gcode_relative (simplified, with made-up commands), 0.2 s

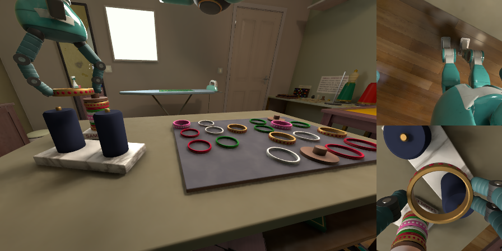R 553 -5 176, -2 1 -100, -25 97 2, 64, tips 0 -41 146, 12 40 147, -12 40 147. L 328 179 304, 0 0 -100, 0 -100 0, 126, tips 0 75 145, 12 -74 147, -12 -74 147. Base. Head -34 20. Camera 180 -52 191, 78 -53 -34, -56 -83 0

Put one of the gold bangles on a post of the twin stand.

T1 G91 G1 X20.5 Y23.2 Z-6.4 A0.0 B0.0 C0.0 S49.9
